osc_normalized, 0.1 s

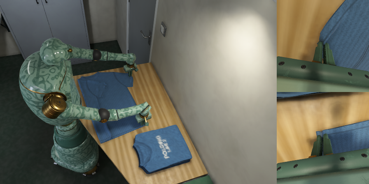R 586 -173 15, 0 1 -100, -97 -26 0, 5. L 575 351 15, 0 0 -100, -96 -27 0, 5. Base. Camera 332 -958 1381, 16 62 -77, 98 -19 5

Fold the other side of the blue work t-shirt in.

[-0.003, -0.005, 0.023, 0.000, 0.000, 0.000, 0.88, -0.006, -0.001, 0.042, -0.007, 0.003, 0.000, 0.88, 0.000, 0.000, 0.000]
